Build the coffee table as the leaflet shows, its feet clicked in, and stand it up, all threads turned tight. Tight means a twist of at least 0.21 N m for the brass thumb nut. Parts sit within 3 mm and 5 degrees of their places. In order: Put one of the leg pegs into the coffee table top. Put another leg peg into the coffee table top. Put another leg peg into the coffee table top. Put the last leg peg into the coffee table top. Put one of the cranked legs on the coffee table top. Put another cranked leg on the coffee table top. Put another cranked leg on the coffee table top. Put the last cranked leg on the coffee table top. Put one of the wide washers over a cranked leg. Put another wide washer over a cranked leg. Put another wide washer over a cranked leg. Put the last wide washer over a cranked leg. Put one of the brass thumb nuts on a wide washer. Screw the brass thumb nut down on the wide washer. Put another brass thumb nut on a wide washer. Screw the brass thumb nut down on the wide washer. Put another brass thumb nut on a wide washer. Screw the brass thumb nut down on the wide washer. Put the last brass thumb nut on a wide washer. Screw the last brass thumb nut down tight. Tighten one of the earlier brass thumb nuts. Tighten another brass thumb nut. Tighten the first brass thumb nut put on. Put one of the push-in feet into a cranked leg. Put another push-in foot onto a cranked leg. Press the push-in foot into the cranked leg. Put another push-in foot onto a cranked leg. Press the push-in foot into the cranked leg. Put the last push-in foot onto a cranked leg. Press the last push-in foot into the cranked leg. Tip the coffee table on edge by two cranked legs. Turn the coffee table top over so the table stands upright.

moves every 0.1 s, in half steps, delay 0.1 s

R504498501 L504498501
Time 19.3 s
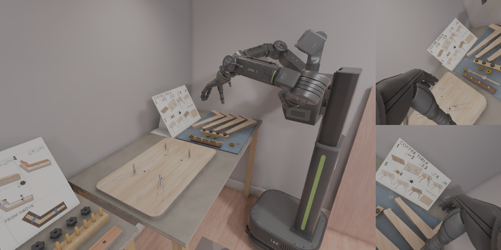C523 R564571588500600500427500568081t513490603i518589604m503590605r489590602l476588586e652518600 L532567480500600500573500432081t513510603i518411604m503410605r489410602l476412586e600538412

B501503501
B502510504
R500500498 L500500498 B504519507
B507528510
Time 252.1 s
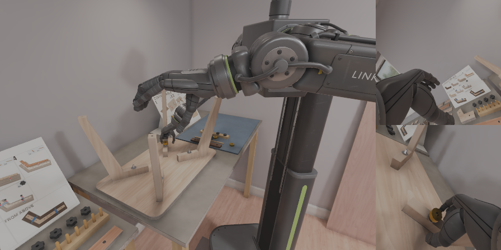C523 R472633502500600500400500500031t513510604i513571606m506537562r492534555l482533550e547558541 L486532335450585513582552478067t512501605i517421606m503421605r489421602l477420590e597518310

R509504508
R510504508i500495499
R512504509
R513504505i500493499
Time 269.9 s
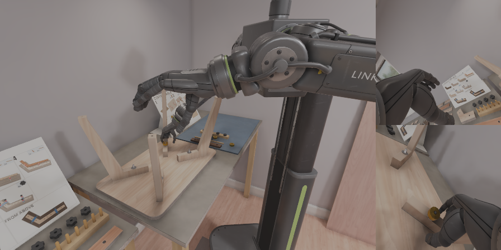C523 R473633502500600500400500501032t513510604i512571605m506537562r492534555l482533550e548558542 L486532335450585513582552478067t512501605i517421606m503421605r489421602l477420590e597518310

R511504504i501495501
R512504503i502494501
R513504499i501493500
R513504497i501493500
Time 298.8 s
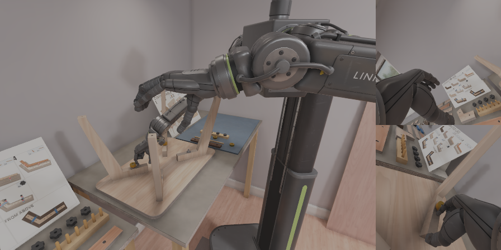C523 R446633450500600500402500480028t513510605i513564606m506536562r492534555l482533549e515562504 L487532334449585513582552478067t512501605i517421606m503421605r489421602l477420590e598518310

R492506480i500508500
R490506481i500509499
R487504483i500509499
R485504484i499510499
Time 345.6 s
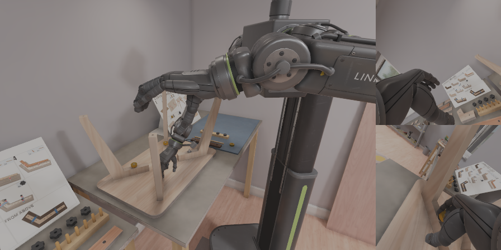C523 R477633430500600500423500436032t512510605i514571606m505537562r492533555l482533550e516562508 L487532334450585513582552478067t512501605i517421606m503421605r489421602l477420590e598518310

R481504492i497503499
R480504496
R480504498i498500500
R482504500i499499500
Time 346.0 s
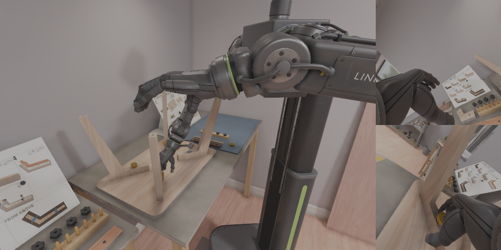C523 R475633429500600500423500436033t512510605i512573605m505537562r492533555l482533550e515562507 L487532334450585513582552478067t512501605i517421606m503421605r489421602l477420590e598518310

R483504502i499498500
R485504503i500496500
R485504505i500496500
R487504505i501496501
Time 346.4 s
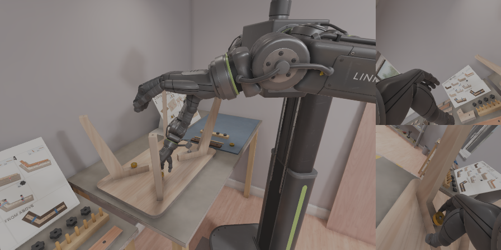C523 R472633429500600500423500436032t512509605i511572605m505537562r492533555l482533550e514561506 L487532334450585513582552478067t512501605i517421606m503421605r489421602l477420590e598518310

R488504510i501496501
R490504510i501495500
R491504512
R493506513i500494500
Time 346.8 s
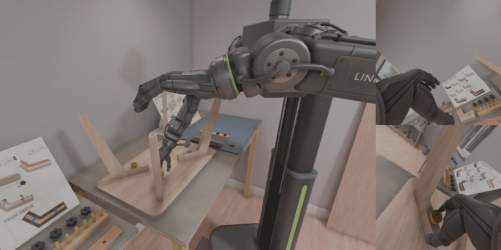C523 R471633431500600500423500436032t512509605i513571605m505537562r492533555l482533550e514560507 L487532334450585513582552478067t512501605i517421606m503421605r489421602l477420590e598518310

R497504514i500494500
R499504512
R501504513i500493500e505490532
R504506511
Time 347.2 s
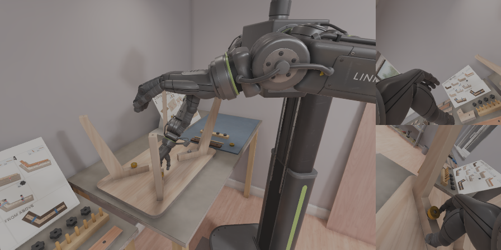C523 R470633433500600500423500436032t512509605i512571605m505537562r492533555l482533550e514560509 L487532334450585513582552478067t512501605i517421606m503421605r489421602l477420590e598518310

R506504510
R510506508i501494499
R510504508i501494499
R511504506
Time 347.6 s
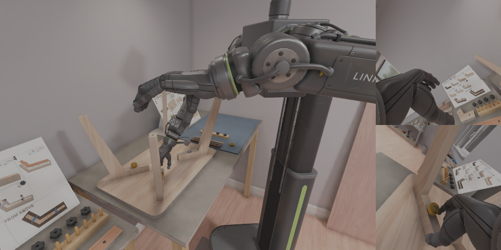C523 R471633436500600500423500436031t512509605i512568605m505537562r492533555l482533550e514559511 L487532334450585513582552478067t512501605i517421606m503421605r489421602l477420590e598518310

R514504503
R515504499
R515504497i501497500
R515504497i502498501
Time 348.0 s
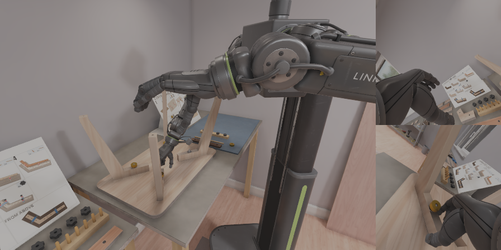C523 R474633437500600500423500436029t512510605i512566605m505537562r492533555l482533550e515559513 L487532334450585513582552478067t512501605i517421606m503421605r489421602l477420590e598518310

R514504493
R512506490i502500501
R513506488
R513506486i501502500
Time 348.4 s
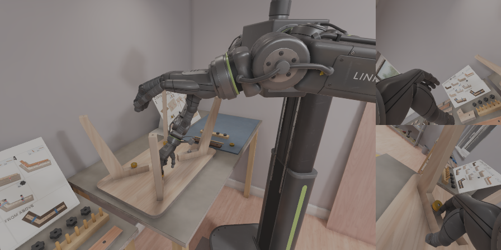C523 R476633437500600500423500436028t512510605i513564606m505537562r492533555l482533550e516560514 L487532334450585513582552478067t512501605i517421606m503421605r489421602l477420590e598518310

R511506486i501504500
R508504483i501505500
R506504481i500506500
R504504480i500507500
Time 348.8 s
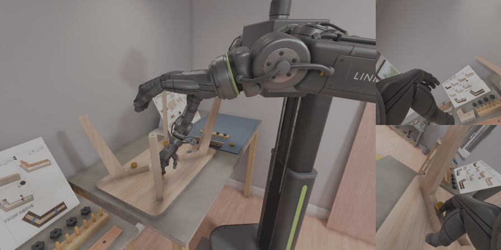C523 R478633435500600500423500436028t512510605i513564605m505537562r492533555l482533550e517561513 L487532334450585513582552478067t512501605i517421606m503421605r489421602l477420590e598518310

R502504480
R498504481i500508500
R494504480i500509500
R492504482
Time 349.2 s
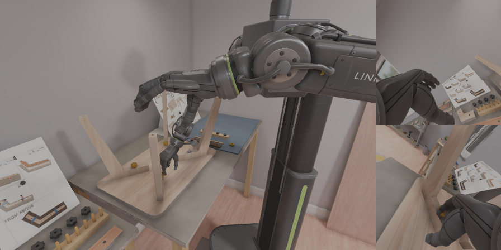C523 R479633433500600500423500436029t512510605i514565605m505537562r492533555l482533550e517562511 L487532334450585513582552478067t512501605i517421606m503421605r489421602l477420590e598518310

R492504482i499510500
R489504483
R485504484i498510499
R482504488
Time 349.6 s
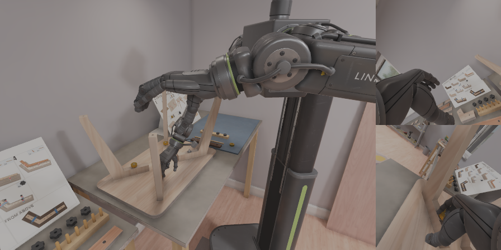C523 R478633430500600500423500436031t512510605i514570606m505537562r492533555l482533550e516562509 L487532334450585513582552478067t512501605i517421606m503421605r489421602l477420590e598518310

R482504488i498506499
R482504490
R483504494i498502500
R482504496i498500500
